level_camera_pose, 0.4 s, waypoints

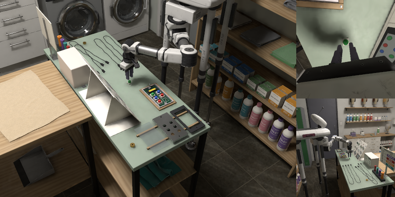R -97 1231 1546, 0 100 1, -64 1 -77, 23. Base. Camera 1287, 1 68 74, 100 -2 0
R476808637500600501436501423023 B500500500

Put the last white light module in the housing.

R475816637500600501436501423034
